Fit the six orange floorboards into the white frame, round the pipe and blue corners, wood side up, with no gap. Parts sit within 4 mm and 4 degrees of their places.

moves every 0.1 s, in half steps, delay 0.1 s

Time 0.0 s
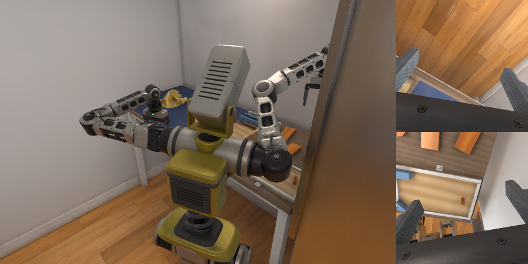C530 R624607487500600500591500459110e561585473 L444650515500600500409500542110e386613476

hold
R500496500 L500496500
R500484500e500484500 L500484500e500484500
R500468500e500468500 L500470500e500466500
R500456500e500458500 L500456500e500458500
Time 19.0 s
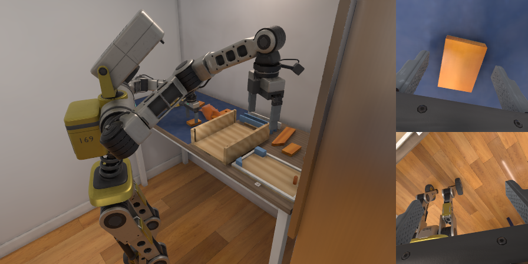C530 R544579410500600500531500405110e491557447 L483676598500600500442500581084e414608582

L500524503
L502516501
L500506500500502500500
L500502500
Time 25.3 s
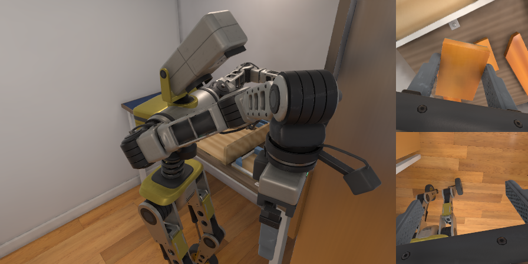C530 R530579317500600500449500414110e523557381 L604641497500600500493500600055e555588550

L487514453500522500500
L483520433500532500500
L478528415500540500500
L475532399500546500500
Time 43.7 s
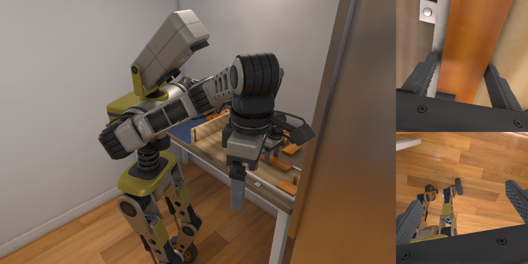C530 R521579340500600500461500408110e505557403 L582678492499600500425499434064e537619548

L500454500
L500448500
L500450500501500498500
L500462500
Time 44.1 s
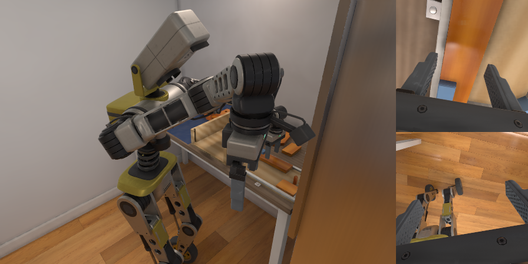C530 R521579340500600500461500408110e505557403 L582669492499600500425500434064e538616548

L500474500
L499488502
L500494500
hold
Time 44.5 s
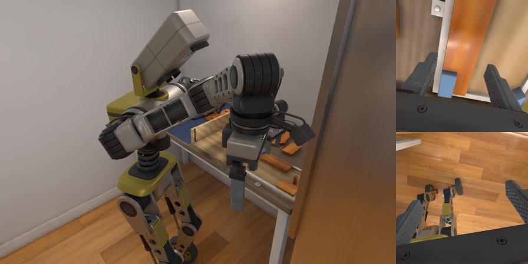C530 R521579340500600500461500408110e505557403 L582663492500600501425500434064e538614549

hold
hold
L504502508500492500506
L508502516500484500500
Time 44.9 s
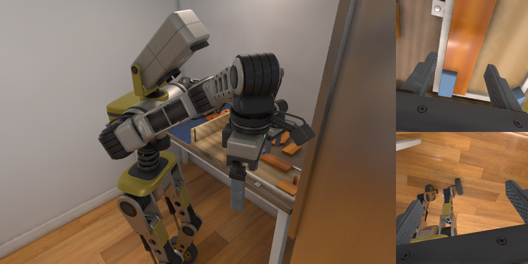C530 R521579340500600500461500408110e505557403 L582663492500600501426500433064e538614549

L517502527500470500500
L525502541500458500500
L533504554500446500500
L537504562500436500500
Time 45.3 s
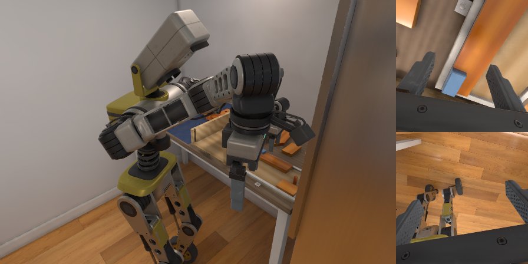C530 R521579340500600500461500408110e505557403 L586664499500600501445500417070e537613551

L539504566500432500500
L540504567498432499500
L539504568500432500500
L537504567500432500500
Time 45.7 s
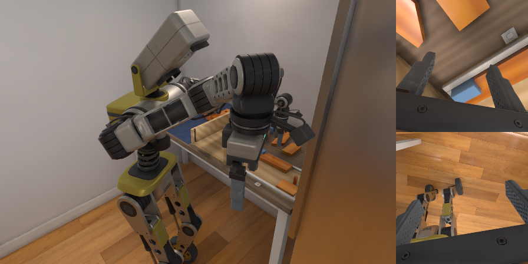C530 R521579340500600500461500408110e505557403 L595665513499600500492499400070e535612554

L540504564501430498500
L540504567501430498500
L540504564501432498500
L538504563500436500500
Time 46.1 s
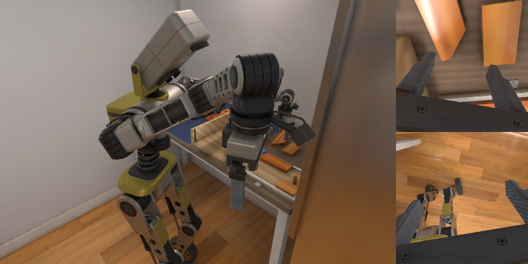C530 R521579340500600500461500408110e505557403 L603665528500600499543500410070e535611554

L535504558500442500500
L529506549501450498500
L520522534501464498500
L513536522501478498500
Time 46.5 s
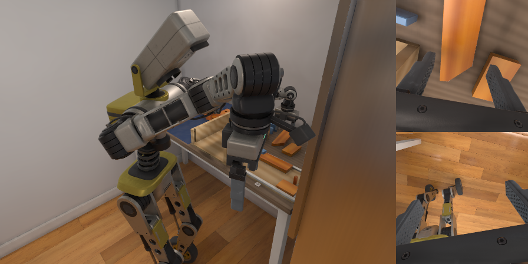C530 R521579340500600500461500408110e505557403 L610667539500600499576500435070e538611550

L506536509
L503526502
L500512500500500500500
hold
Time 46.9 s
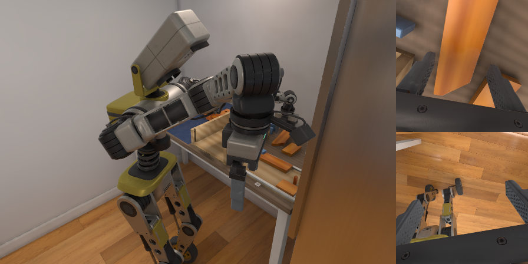C530 R521579340500600500461500408110e505557403 L611674541500600499580499440070e539613548

L500500500
hold
L500502500
L497508500502502501500
L493514500
L493522500
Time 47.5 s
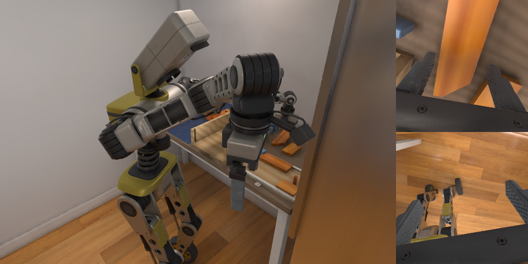C530 R521579340500600500461500408110e505557403 L611674541500600500580500440070e539614548

L494526501
L497524500
L500518500
L500508500
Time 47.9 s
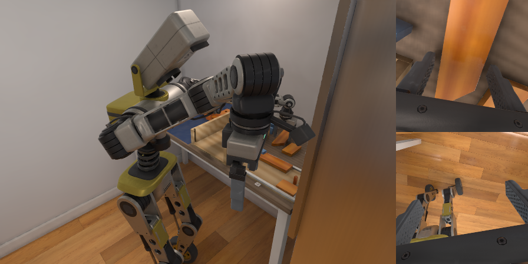C530 R521579340500600500461500408110e505557403 L610679541500600500580500439070e539615548

hold
L500498500500500500460
L500500500500500500460
L500500500500500500460
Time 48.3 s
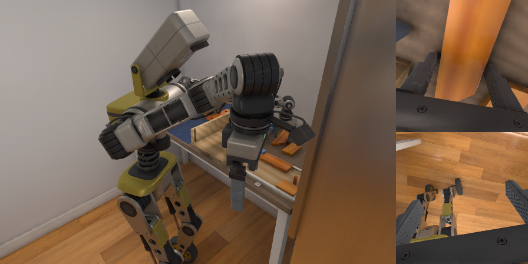C530 R521579340500600500461500408110e505557403 L610680541500600500580500439055e539616547

L500500500500500500490
L500500500500500500490
L500500500500500500490
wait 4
L500486500
L500470500
L498448493501506498500
L491436481501514498500
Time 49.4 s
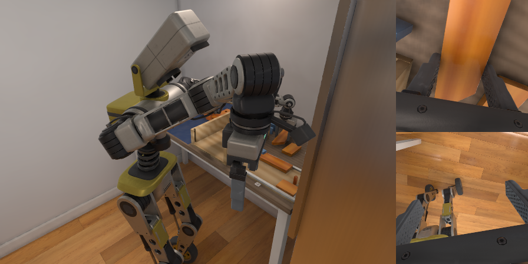C530 R521579340500600500461500408110e505557403 L610677541499600500580500439055e538615548

L481448461502526501500
L473472443500538503500
L466488425500548500500
L462490417500554500500
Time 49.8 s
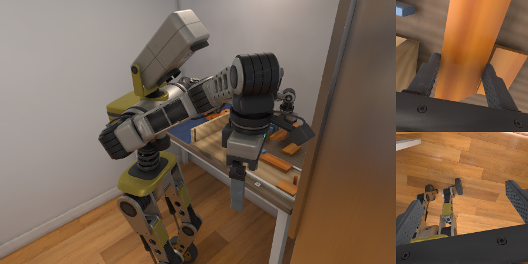C530 R521579340500600500461500408110e505557403 L606667534499600501567501426055e537612552

L457490414499558502500
L456490415499558502500
L452490417500558500500
L448490422500560500500
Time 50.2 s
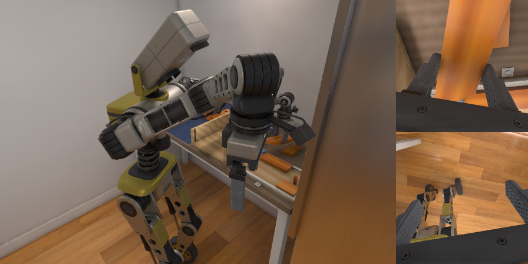C530 R521579340500600500461500408110e505557403 L597665515500600501531501405055e536613553

L442490427499560502500
L439490431499560502500
L434490434500560500500
L431488439498560499500
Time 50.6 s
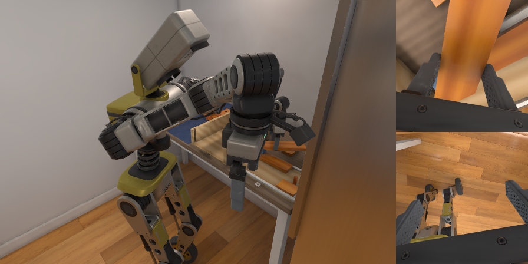C530 R521579340500600500461500408110e505557403 L585663499500600501486501401055e536614552

L427490444499558502500
L427490447499556502500
L436490453500552500500
L445496460500544500500
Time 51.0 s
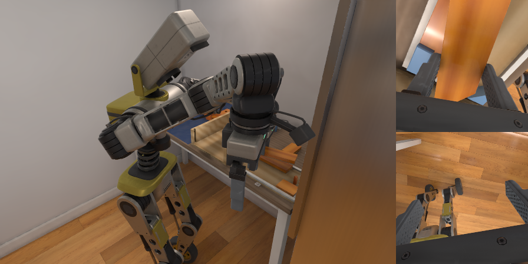C530 R521579340500600500461500408110e505557403 L570661487500600501445501417055e537615550

L460514470500530500500
L476532482500518500500
L489534492499510502500
L497524498
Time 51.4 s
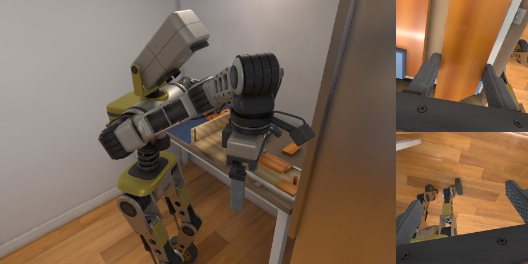C530 R521579340500600500461500408110e505557403 L561664480501600501426501433055e538617548

L500512500
hold
hold
hold
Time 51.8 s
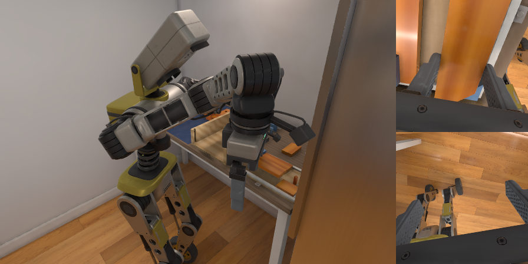C530 R521579340500600500461500408110e505557403 L560668480500600500425500434055e537618548

L495500496
L489498492500498500500
L487498491
L489500492
L492504494
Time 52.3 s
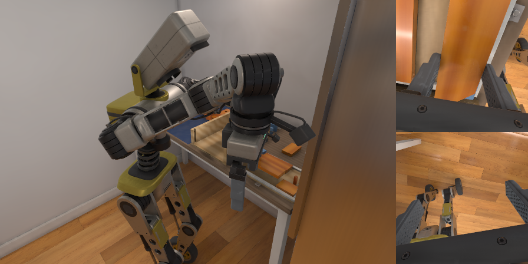C530 R521579340500600500461500408110e505557403 L558668479500600501425500433055e537619547

L495510496
L498516499
L500522500
L500524500
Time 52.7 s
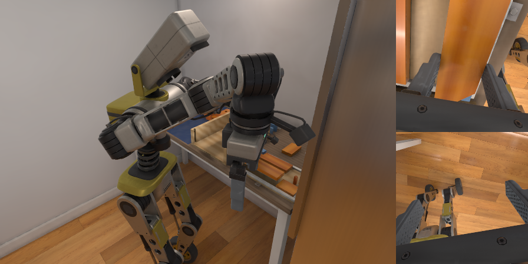C530 R521579340500600500461500408110e505557403 L557670478500600501425500433055e537620547

L500524500
L501518498
L502512497
L502512497
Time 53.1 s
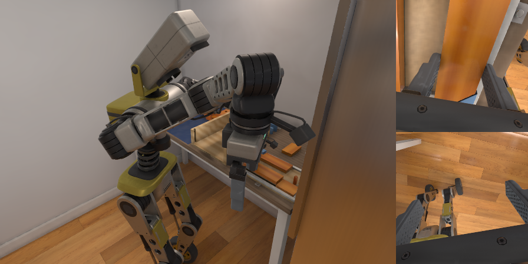C530 R521579340500600500461500408110e505557403 L557675478500600501425500433055e536622546

L501516498
L497512498
L494504495
L496500495
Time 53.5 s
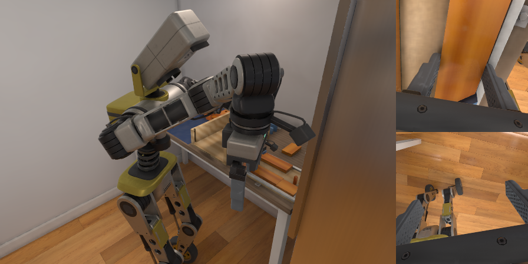C530 R521579340500600500461500408110e505557403 L557678477500600501426500433055e536623546

L498502499
hold
hold
L500502500500500500510
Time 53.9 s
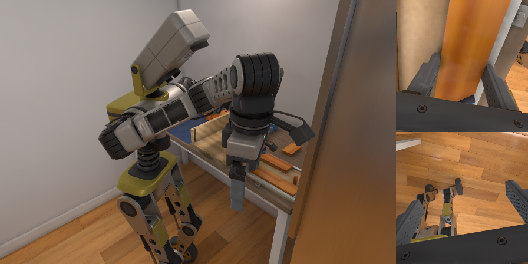C530 R521579340500600500461500408110e505557403 L557678477500600500425500433055e536623546

L500502500500500500508
hold
hold
L500496500
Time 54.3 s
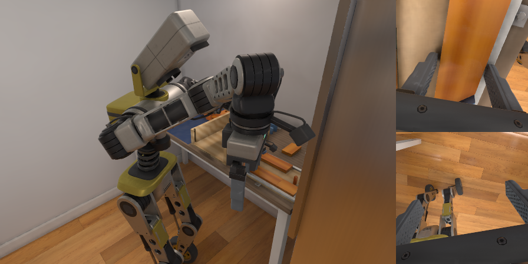C530 R521579340500600500461500408110e505557403 L557678477500600500425500433063e536623546

L500486500
L500472500
L500456500
L500448500
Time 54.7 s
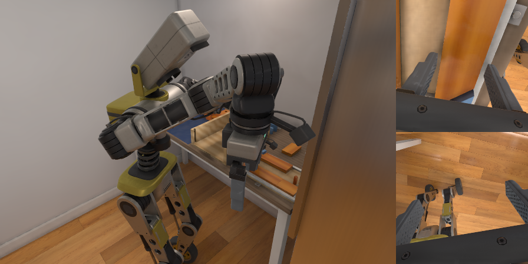C530 R521579340500600500461500408110e505557403 L557674477500600500425500433063e536622546

L500450500
L500462500499500502500
L500474500
L500486500
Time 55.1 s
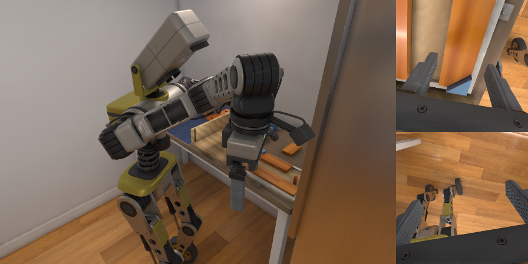C530 R521579340500600500461500408110e505557403 L557664477500600500425500433063e538619546

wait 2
L500500500
hold
L503500502500496500521
L511500508500490500500
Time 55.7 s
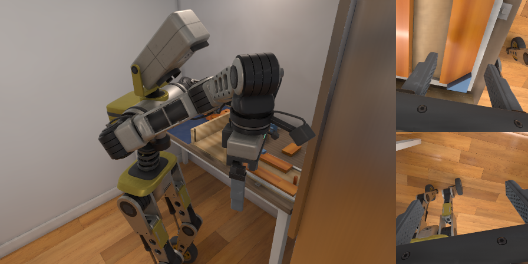C530 R521579340500600500461500408110e505557403 L557663477500600500425499433063e538619546

L525502516500480500500
L541502525500468500500
L556502536500456500500
L568504545500446500500
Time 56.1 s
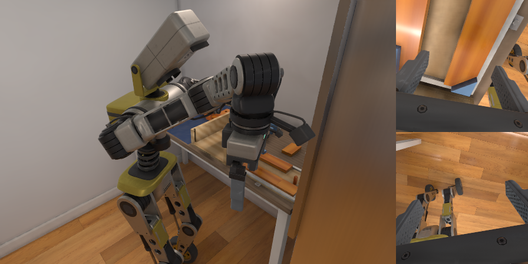C530 R521579340500600500461500408110e505557403 L562663480500600500436499423084e538618547

L578504550500440500500
L579504551501440498500
L579502551501438498500
L578504550501438498500
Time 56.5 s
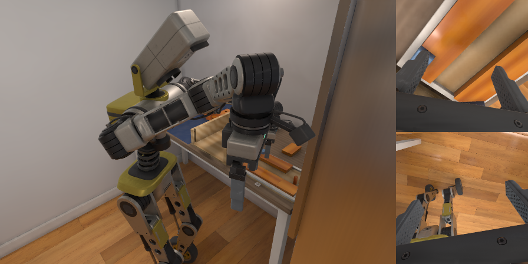C530 R521579340500600500461500408110e505557403 L578664490499600500474499404084e537616549

L578504550500438500500
L578504550500440500500
L578504550501440498500
L578504550501440498500
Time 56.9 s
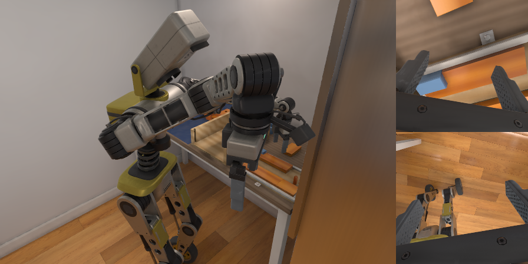C530 R521579340500600500461500408110e505557403 L595665501499600499520500402084e539616547

L573502546501444498500
L565502540501450498500
L549514531501462498500
L533532519501474498500
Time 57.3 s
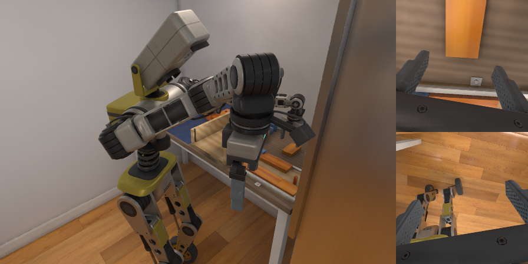C530 R521579340500600500461500408110e505557403 L610666511499600499558500419084e544615540

L517538510501486498500
L508532503
L502520501
hold
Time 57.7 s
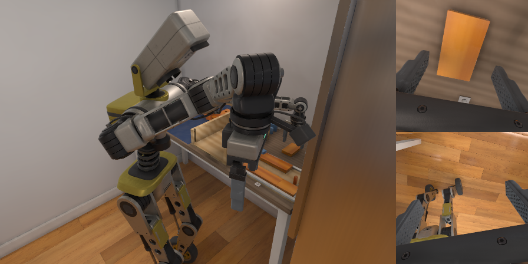C530 R521579340500600500461500408110e505557403 L615672514500600500568500427084e546616535

hold
hold
L499508502
L497516500
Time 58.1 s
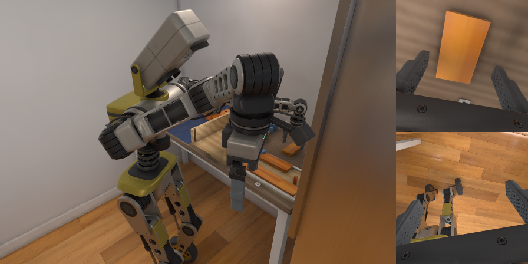C530 R521579340500600500461500408110e505557403 L615674514500600500568500427084e546616535

L494524501
L494526501500502500500
L496522502
L497516500
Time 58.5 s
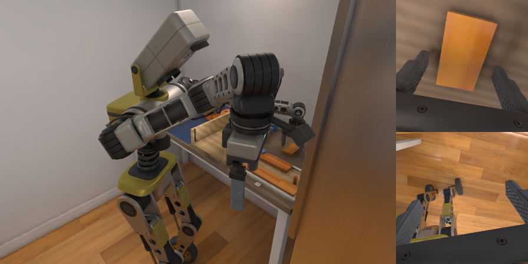C530 R521579340500600500461500408110e505557403 L614679515500600500567500426084e545618535

L498508499
hold
L500500500
L500500500500500500460
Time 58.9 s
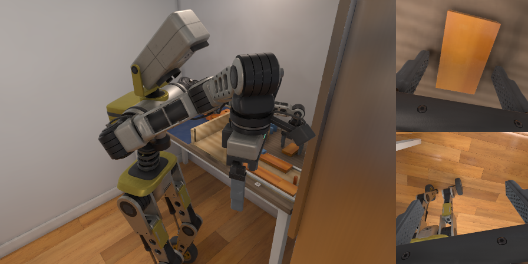C530 R521579340500600500461500408110e505557403 L613680515500600500567500426084e544619535

L500500500500500500460
L500500500500500500460
L500500500500500500490
L500500500500500500490
L500500500500500500490
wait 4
L502486501
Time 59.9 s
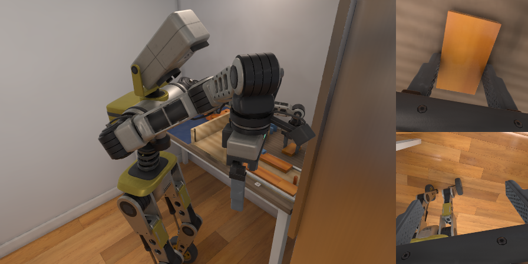C530 R521579340500600500461500408110e505557403 L613680515500600500567500426055e545619535

L500470500
L499446494500506500500
L497436483502516501500
L495450466502532501500
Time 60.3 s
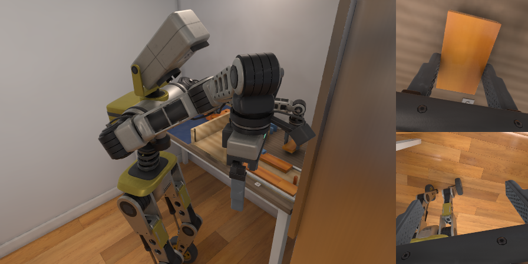C530 R521579340500600500461500408110e505557403 L613672514500600500565500424055e545617537

L490476446500548500500
L488490432500562500500
L487492426500568500500
L487492423499570502500
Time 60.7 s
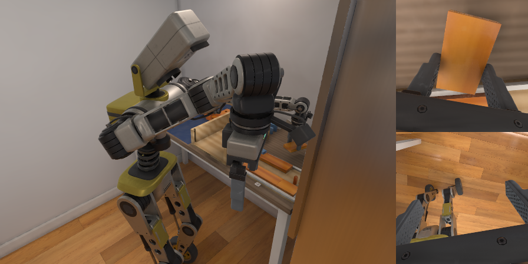C530 R521579340500600500461500408110e505557403 L611667502500600501532501405055e546615535

L485492422499570502500
L485490422500570500500
L485490422500568500500
L487492423498568499500
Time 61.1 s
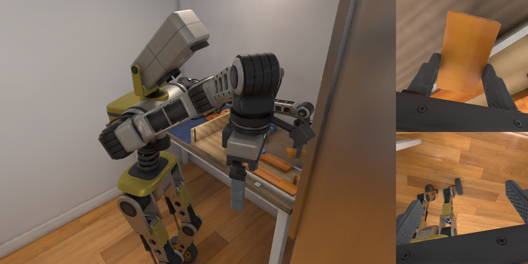C530 R521579340500600500461500408110e505557403 L608665485500600501480501402055e549615527

L487494426498568499500
L488492432500562500500
L488496442500554500500
L492514457500538500500
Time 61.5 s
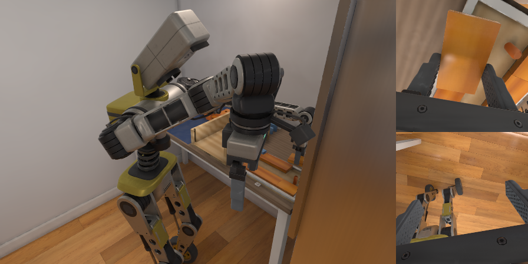C530 R521579340500600500461500408110e505557403 L606664470500600501437501423055e552614519

L495532474500524500500
L498536489
L500526497
L500512500
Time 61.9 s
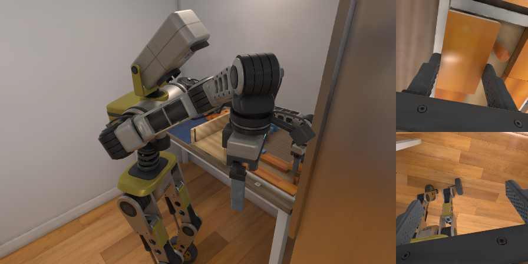C530 R521579340500600500461500408110e505557403 L605670465500600501425501433055e552615514

L500504500
L500500500500502500500
hold
hold
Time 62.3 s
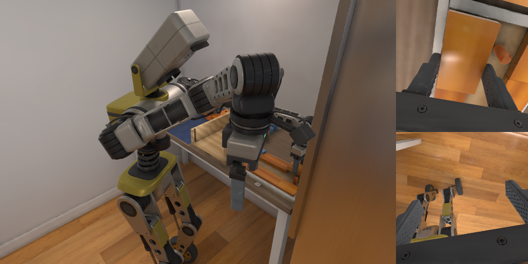C530 R521579340500600500461500408110e505557403 L605671465500600501425501434055e552616514

L503504500499498502500
L503508500
L501514498
L500520500
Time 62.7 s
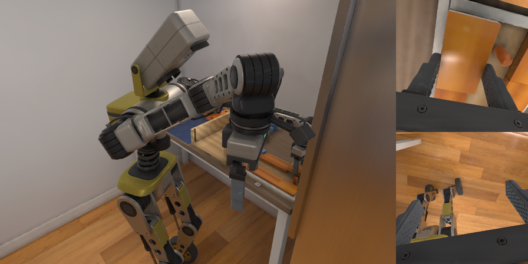C530 R521579340500600500461500408110e505557403 L605672465500600500425500433055e552616513

L499518502
L498514503
L498514503
L500516503
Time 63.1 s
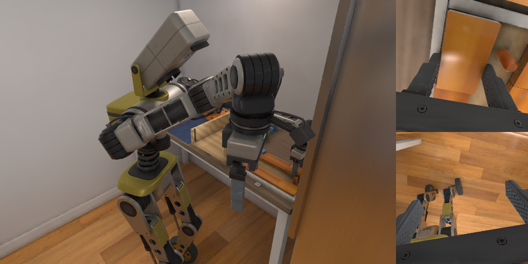C530 R521579340500600500461500408110e505557403 L605676465500600500425500433055e551617513

L503510502
L505504504
L502502504
hold
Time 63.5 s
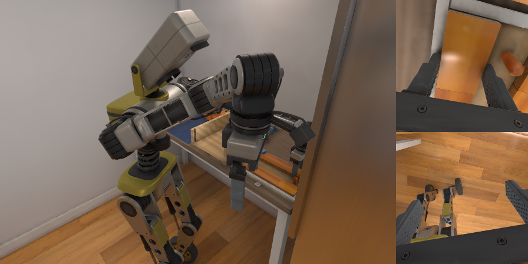C530 R521579340500600500461500408110e505557403 L605677465500600500425500434055e551618513

hold
L502502501
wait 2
L500500500500498500510
L500500500500498500508
